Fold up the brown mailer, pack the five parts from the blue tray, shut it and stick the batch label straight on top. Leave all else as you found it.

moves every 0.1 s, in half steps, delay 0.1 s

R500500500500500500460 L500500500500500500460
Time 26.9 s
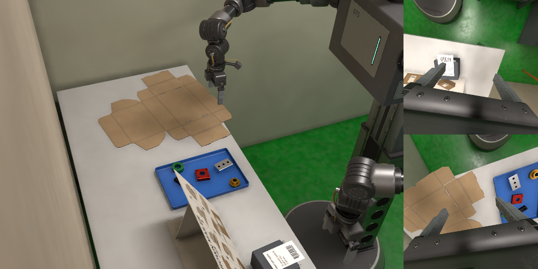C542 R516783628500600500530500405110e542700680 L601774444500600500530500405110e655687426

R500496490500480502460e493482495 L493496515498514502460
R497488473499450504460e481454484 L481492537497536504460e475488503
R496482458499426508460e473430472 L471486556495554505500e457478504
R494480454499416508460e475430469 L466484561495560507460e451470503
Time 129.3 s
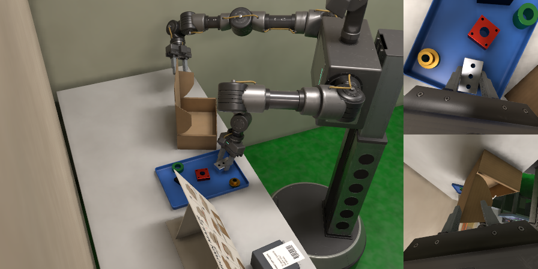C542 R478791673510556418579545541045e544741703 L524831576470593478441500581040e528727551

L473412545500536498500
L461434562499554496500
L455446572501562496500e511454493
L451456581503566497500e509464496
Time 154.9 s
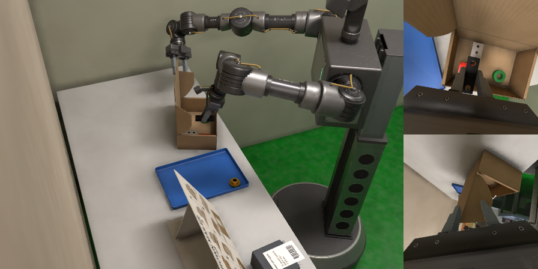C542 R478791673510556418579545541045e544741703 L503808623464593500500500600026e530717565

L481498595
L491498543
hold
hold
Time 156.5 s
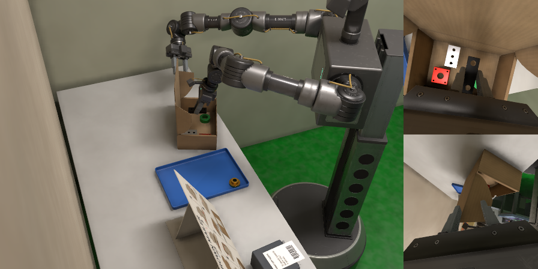C542 R478790673510556418579545541045e544741703 L494815639463593500500500600026e533724585

L463584500
L482570500
L494554499
L496542501500500500515
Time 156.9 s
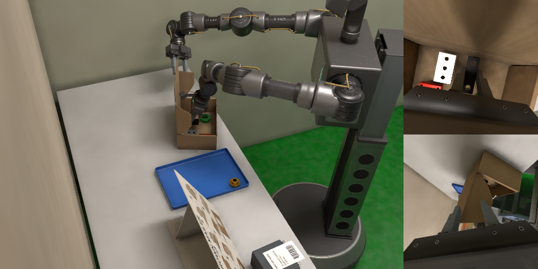C542 R478791673510556418579545541045e544741703 L488831638463593500500500600026e534736589

L498524500500500500511
L500510500
hold
hold
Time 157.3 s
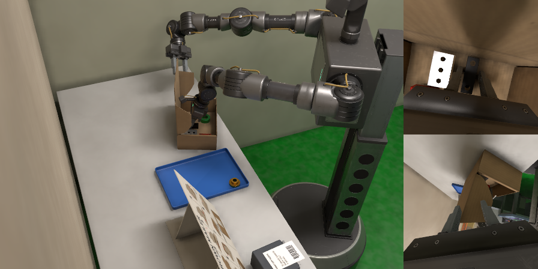C542 R478791673510556418579545541045e544741703 L487835639463593500500500600037e535741590

hold
hold
hold
L500500498
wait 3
L506462499
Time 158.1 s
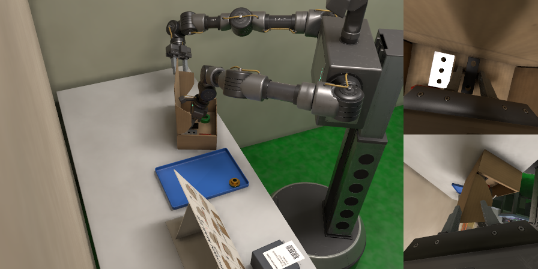C542 R478791673510556418579545541045e544741703 L487835638463593500500500600037e535741590

L516420498
L538386497
L563382490
L572398455
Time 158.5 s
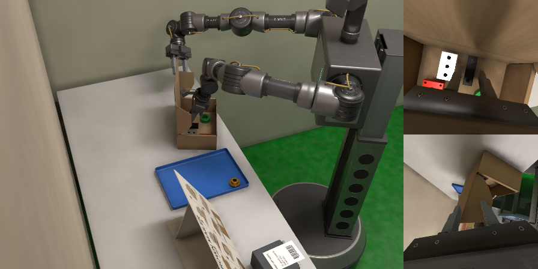C542 R478791673510556418579545541045e544741703 L490824638463593500500500600037e533732586

L567424415500500498500e484426411
L553458379499500496500e485438391
L544482361499500494535e490450373
L541498355
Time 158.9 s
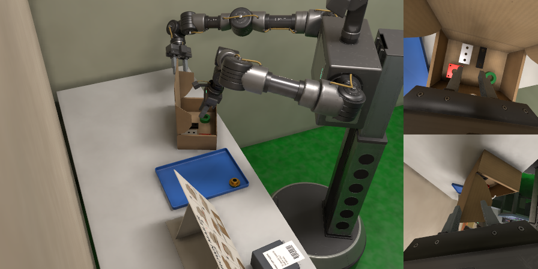C542 R478791673510556418579545541045e544741703 L502808625463593500501500600037e531717571

L545502356499502494500
L552506361499520494500
L559510363499540494500
L566516368499556494500
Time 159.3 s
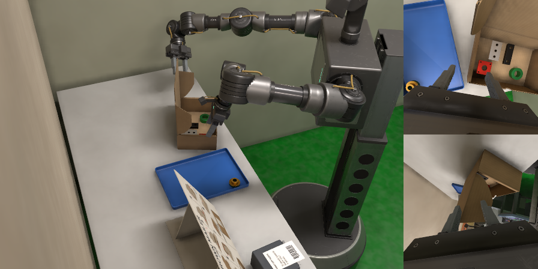C542 R478791673510556418579545541045e544741703 L511808599465594501504500600072e530714545

L572518373499562494500e554518324
L576520374497564495500e572528322
L576520376497566495500e593534323
L577520378499566494500e615544328
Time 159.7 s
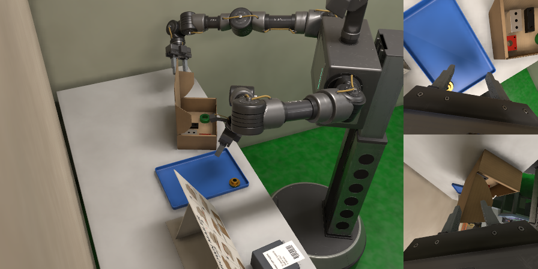C542 R478790673510556418579545541045e544741703 L524811575471595513542501591072e540717512

L572518385499562496500e627542344
L548512423500542498500e590530401
L523504464e542510460
hold
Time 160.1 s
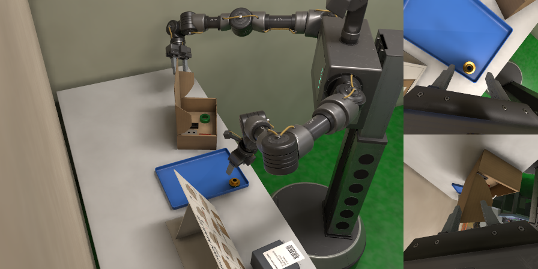C542 R478790673510556418579545541045e544741703 L537814554479595521572500569072e561724483

hold
L498500502
hold
hold
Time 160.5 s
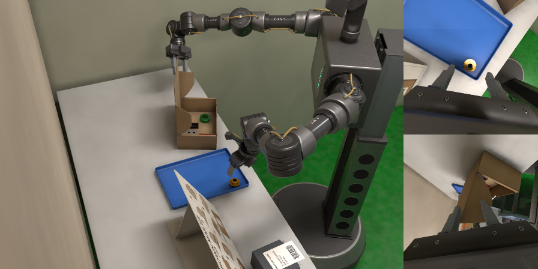C542 R478791673510556418579545541045e544741703 L537814553480596521574500568072e562724483

L502500498
hold
hold
L500500498
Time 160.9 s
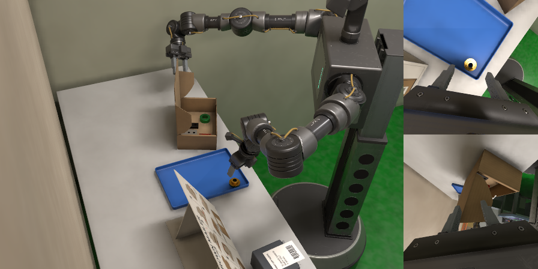C542 R478791673510556418579545541045e544741703 L537814553480596521574500568072e562724482

hold
hold
L495522505500492500480
L492544510500484500500
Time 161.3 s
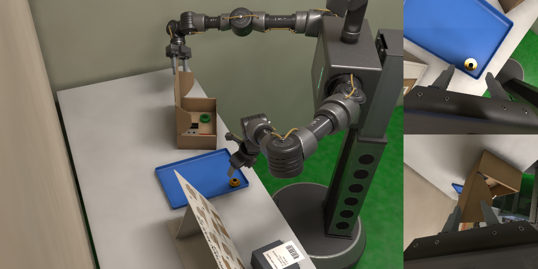C542 R478790673510556418579545541045e544741703 L537814553480596521574500568072e562724482

L491558512500480500500
L490558510500482500500
L494554508500488500500
L497548505
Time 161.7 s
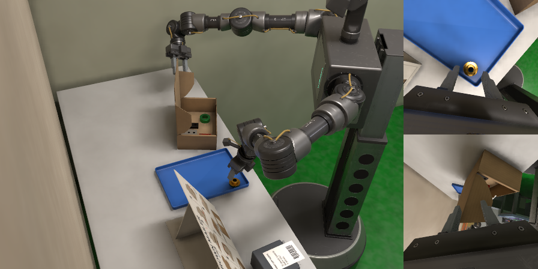C542 R478791673510556418579545541045e544741703 L535824555478596519566500575052e557730486

L500538502
L500532500
L500528498
L500526500e497512503
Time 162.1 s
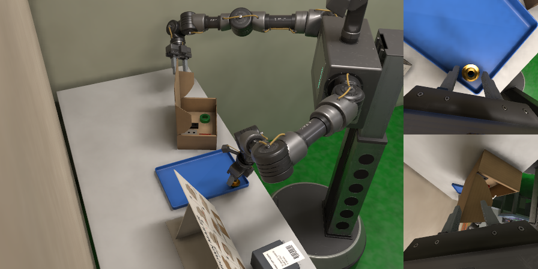C542 R478790673510556418579545541045e544741703 L535832555478596518564500577052e556736487

L500516500
hold
L500500500
L502500500500500500460
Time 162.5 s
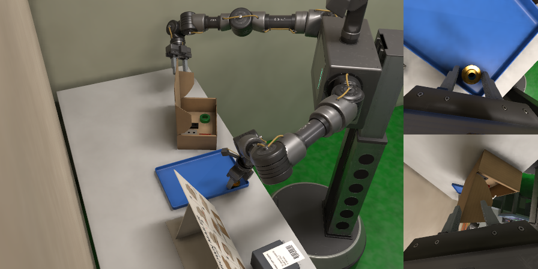C542 R478791673510556418579545541045e544741703 L535835555478596519564500577052e556738488

L502500500500500500460
L500500500500500500460
L500500500500500500490
L500500500500500500490
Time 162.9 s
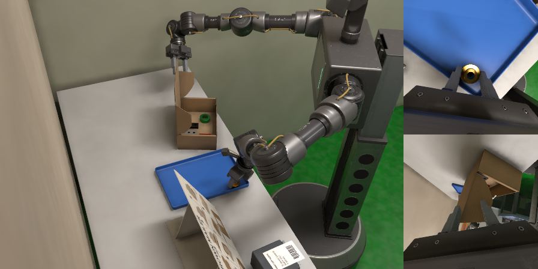C542 R478790673510556418579545541045e544741703 L535835555477596519564500577041e556738488

L500500500500500500490
L500500500500500500490
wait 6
L499498504
hold
hold
hold
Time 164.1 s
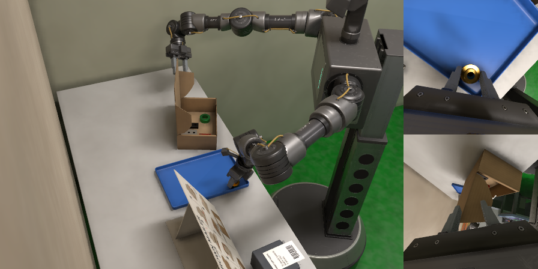C542 R478791673510556418579545541045e544741703 L535835555478596519564500577041e555738488

hold
L500462500
L495426507500498500500
L480406531500486502500
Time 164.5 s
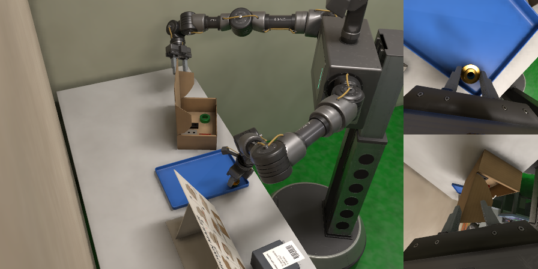C542 R478791673510556418579545541045e544741703 L535832555477596519564500577041e555737488

L467414561500474502500
L451434589500460502500e414432618
L438450606500452502500
L433460612501446504500
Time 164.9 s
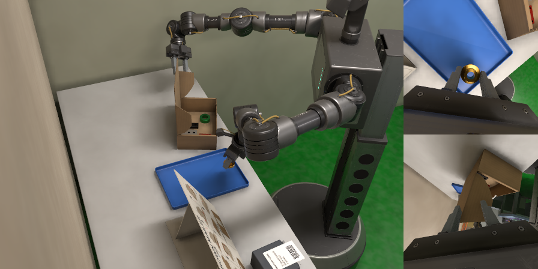C542 R478790673510556418579545541045e544741703 L528817567473595515549500587041e547725499

L434462616501446504500
L440466614501446506500
L447470619501450504500
L457476625500460502500e477478651
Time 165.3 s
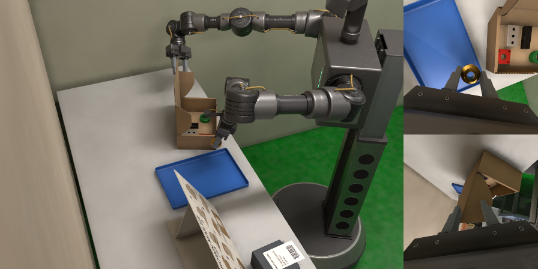C542 R478790673510556418579545541045e544741703 L515811589468595505516500599041e533716529

L468482630500476500500e488488644
L481488634502488498500e498494634
L494494635501496496500
L500498635501500496500
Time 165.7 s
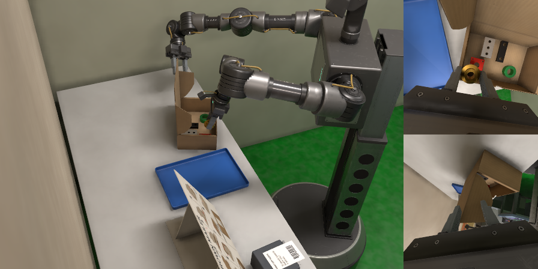C542 R478791673510556418579545541045e544741703 L509808613468595500500500600041e530714557

L505500628501502496500
L503500587
L503500538
hold
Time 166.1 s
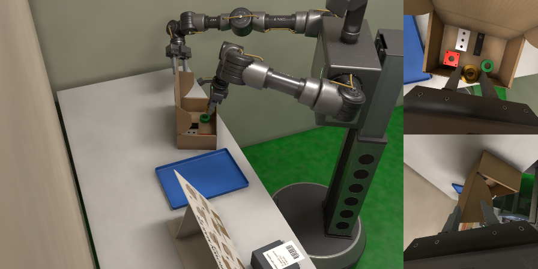C542 R478791674510556418579545541045e544741703 L510808634471596500501500600041e532716579

hold
hold
hold
L490536500
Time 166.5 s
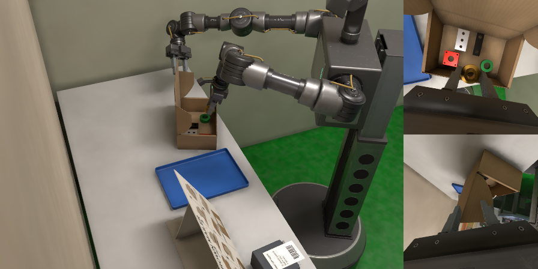C542 R478790673510556418579545541045e544741703 L510808634471596501501500600041e533716579

L481572498
L476600495
L479596497
L487584499
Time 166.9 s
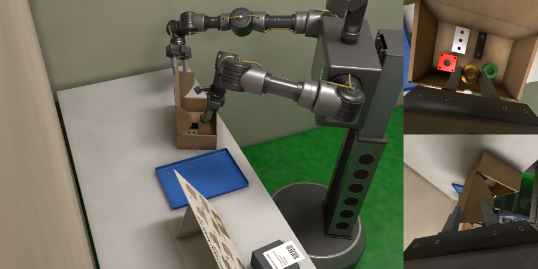C542 R478791673510556418579545541045e544741703 L506821634471596500501500600041e532725580

L494566501
L498548500e503534514
L498538498500500500514e503522512
L498520498500500500511
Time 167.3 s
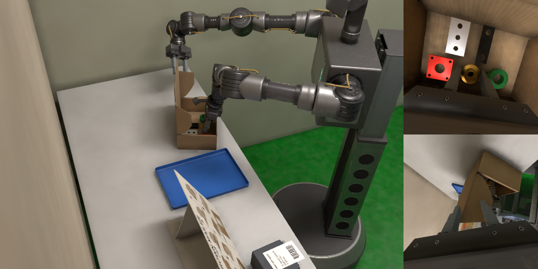C542 R478790673510556418579545541045e544741703 L505833634471596500501500600041e532735582

L500508500
hold
L502500500
hold
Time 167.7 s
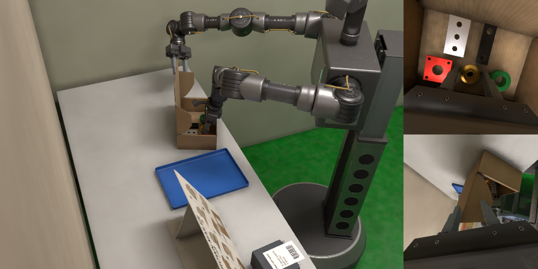C542 R478790673510556418579545541045e544741703 L505835634471596500501500600052e532736583

hold
hold
hold
L506460501
L512422499500500500494
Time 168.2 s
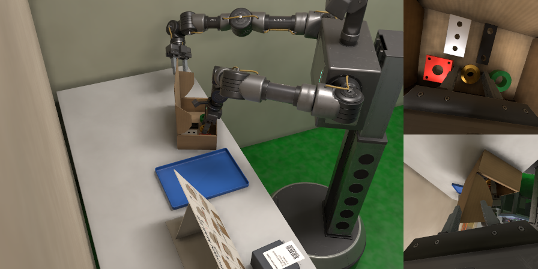C542 R478791673510556418579545541045e544741703 L505835634471596500501500600052e532736583

L516390500
L521388493
L520398469502500502500
L515418439503500505500
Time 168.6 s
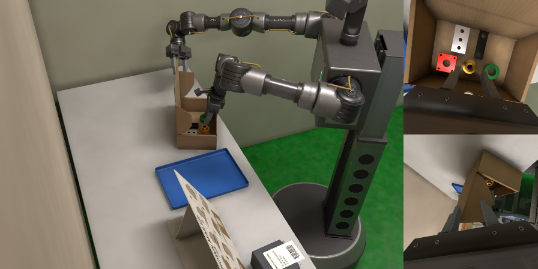C542 R478790673510556418579545541045e544741703 L508818634471596501501500600046e532724580

L506444408506502507500e491448397
L502464391508502508500e493462379
L496478384510504508500e498476365
L495480386512502506500
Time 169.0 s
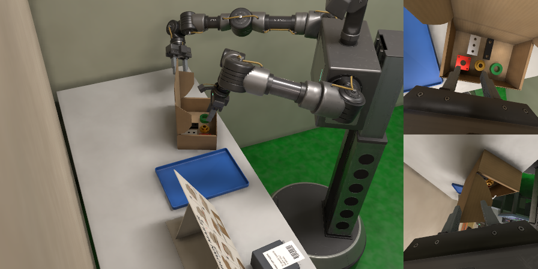C542 R478790673510556418579545541045e544741703 L509806619467594504502496600046e531713562

L489480398519492492500
L486480411530482477500
L478480423537476465500
L474480432540474460500
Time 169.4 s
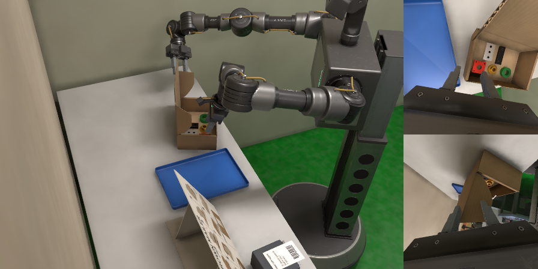C542 R478790673510556418579545541045e544741703 L508802600469594514497484599046e533713534

L466480450540474458500
L460480468540472458500
L454478486540472460500
L451480499540472460500
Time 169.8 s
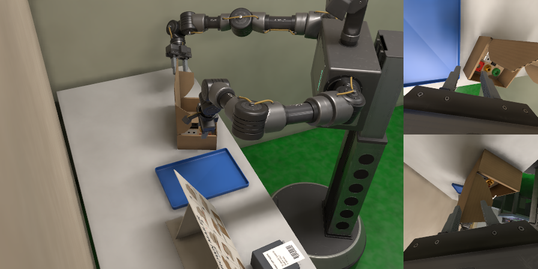C542 R478790673510556418579545541045e544741703 L502798589490593536474463589046e539719513

L445480510540474460500
L441482520540474460500
L436482527540472460500
L435482531540472460500
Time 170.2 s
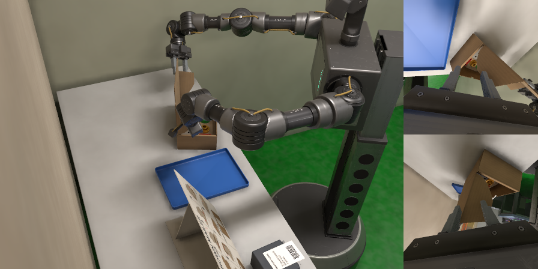C542 R478790673510556418579545541045e544741703 L492795590505581558448452571046e539726512

L435480531540472460500
L439482530539474462500
L459488520525482476500
hold
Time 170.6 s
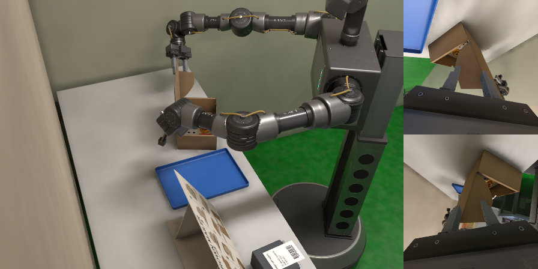C542 R478791673510556418579545541045e544741703 L480791596511561578425454547046e534735520

hold
hold
L500500500
L498500500502500500500
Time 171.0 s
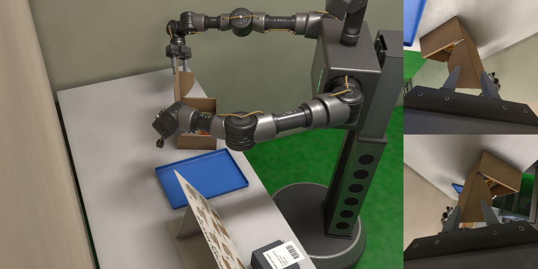C542 R478790673510556418579545541045e544741703 L477790597511557582421455542046e534737522

hold
hold
L502500500
R501500487 L503500512
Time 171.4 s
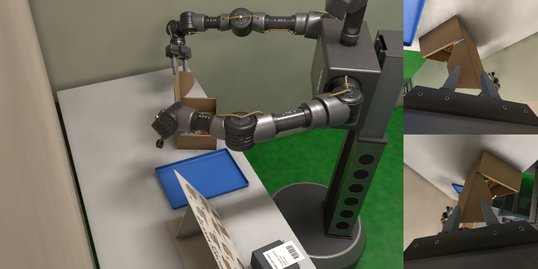C542 R478791673510556418579545541045e544741703 L477790597511556582421455541046e534737522

R501500467e501478506 L502500534
R505498448500502500500 L506498554
R509496442 L512498563
R526508453501502506500 L528508549499500506500
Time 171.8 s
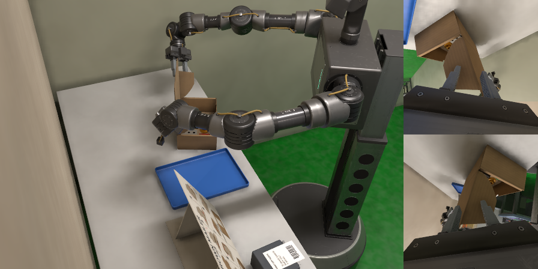C542 R478790668510556418579545541045e544738704 L477790602511556582421455541046e533737525

R547516473501500514500 L547514528499500515500
R566526491501498520500 L563526506499500521500
R572532500501498524500 L570532500500500527500
R564540502500498529500 L564542500502500526500
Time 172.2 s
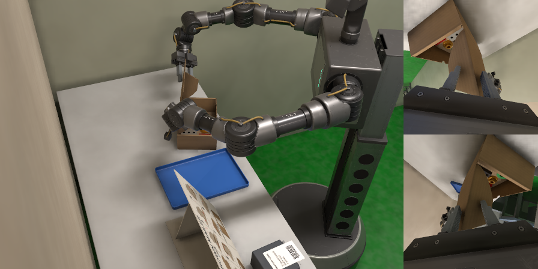C542 R485794661506557418576551540046e548737718 L485793608507557582425449542047e536742518

R556550502500500529500 L557552499502500528500
R548560502500500529500 L547560498502500528500
R539568499500500529500 L538568497500500529500
R526558498499500523500 L524560499499500523500
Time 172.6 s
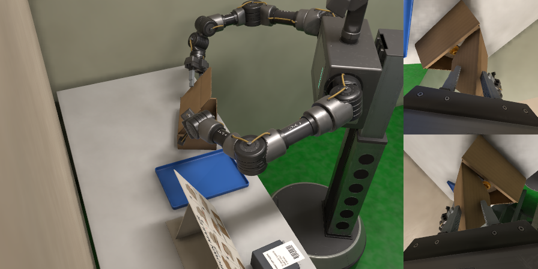C542 R496802662495558418565564541046e560749738 L496802608496557582435436542047e543751507

R512534499 L513536501
hold
hold
hold
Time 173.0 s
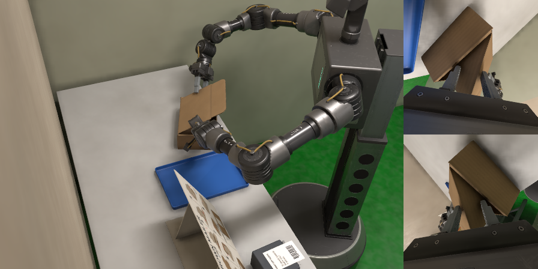C542 R500809662490557418558570541046e565756742 L499809608490557582442430542047e546756504

hold
R500500500
R502504502500500500516 L502504498500500500515
R507508505 L505508495
R498494511507508494540 L507510494
R478458521519522483540 L507508496
